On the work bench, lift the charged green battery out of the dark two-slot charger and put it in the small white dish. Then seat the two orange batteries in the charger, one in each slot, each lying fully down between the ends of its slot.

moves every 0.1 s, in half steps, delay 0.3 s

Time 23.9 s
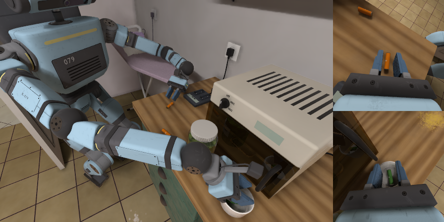C540 R557608294577559477472499404035e427584338 L508614415453560435419501559028e505601540

Le517438503
Le514440502
hold
hold
hold
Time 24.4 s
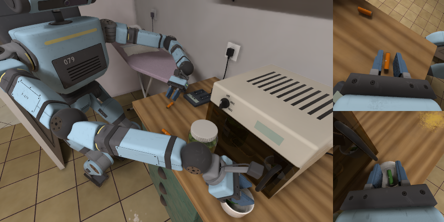C540 R557608294577559477472499404035e427584338 L508614415453559435419501559028e510584543

hold
hold
R491492500500500500503 L494508496
R479484498500500500508 L490516492
R457476493500504500500 L490526492
R434468491500506500507 L495532494e499508494
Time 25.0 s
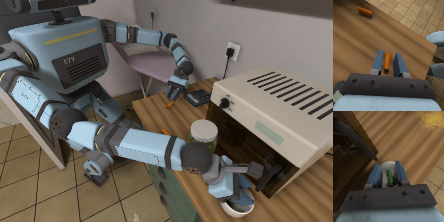C540 R557608294577559477472499404035e427584338 L508614415453560435419501559028e511580543

R418466489501508497500 L497530497
R411468488501510497507 L498522501500500500473
R410474491499510498500 L500512500
R417478492499508498500
R435484492502506499500 L500500500
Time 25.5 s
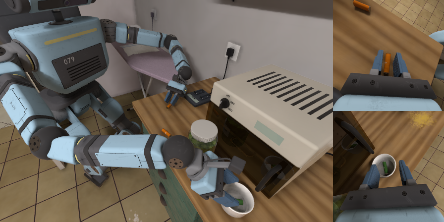C540 R543601293577558473468499405050e412594325 L506621413453560435419500559028e511582541

R455490492502504499503
R472494497
R484498499
R493498499
hold
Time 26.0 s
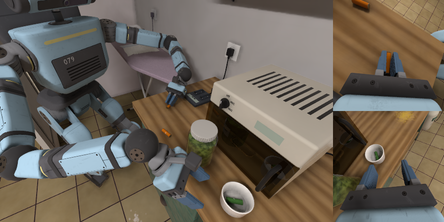C540 R523595291576557468461500408060e394601314 L506622413453559435419500559013e511583541

hold
L500488500
L503476501504496500500
L512472508521482503500
L522476514540468506500
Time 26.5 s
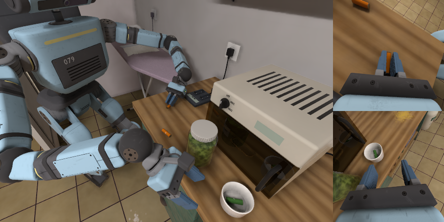C540 R521595290575557468461500408060e392601313 L506622413453559435419500559013e511583541

L528484518551456505500
L528490518553448505500
L528492518549442502500
L529494520548440498500
L529494520542436496500e503424472
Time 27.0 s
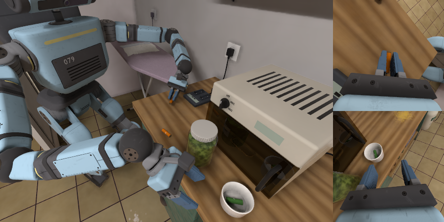C540 R521595290575557468461500408060e392601313 L510617416464574443409485538013e513569540

L529492520538434491500e499424470
L529490520534432489500
L531492519529430487500
L531492519525430482500
L530490522520430477500
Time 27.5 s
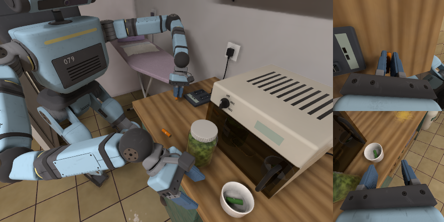C540 R521595290575557468461500408060e392601313 L518615421493594467405483473013e514548534

L529488520516430473500
L528488518513430470500
L529490520507432468500e492466459
L529490520503434463500
L529486520499436459500
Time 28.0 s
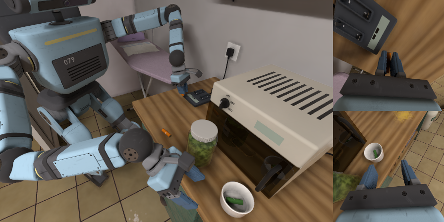C540 R521595290575557468461500408060e392601313 L526612427525597494442510419013e513536525

L529486520497438455500
L529488520494440452500
L528488518490446450500
L526490519489456452500
L526494519490466458500e497500475
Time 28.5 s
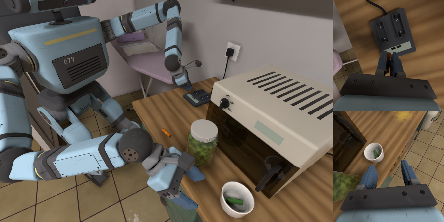C540 R521595290575557468461500408060e392601313 L534609432553582521507521402013e511529514

L522500514493480475500e498498486
L513504509498490490500
hold
L500502500500500500500
hold
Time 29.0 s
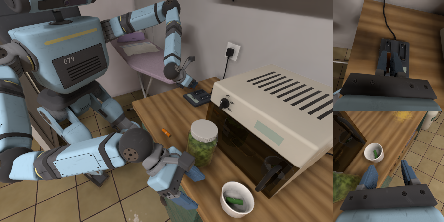C540 R521595290575557468461500408060e392601313 L542607437570560538547501412013e511529506

hold
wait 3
L511502506
L525504511
L531506515
L533510516
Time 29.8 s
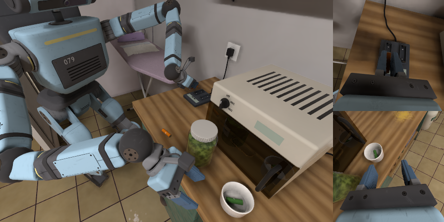C540 R521595290575557468461500408060e392601313 L542607438570559539548500412013e511529506

L530514513499502498500
L525518511e508524512
L513524505e511538515
L505528502e509536505
L501530502
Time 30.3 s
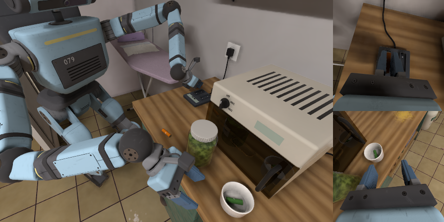C540 R521595290575557468461500408060e392601313 L550610441571559539548500412013e512531509

L500528500
L500526500
L497528499
hold
L500524500
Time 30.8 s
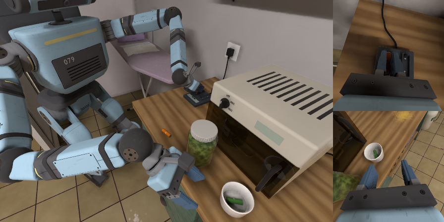C540 R521595290575557468461500408060e392601313 L552616442571559538548500412013e513539511

L500524500
hold
L500522500498500505510
L500520500498500505506
L500516500
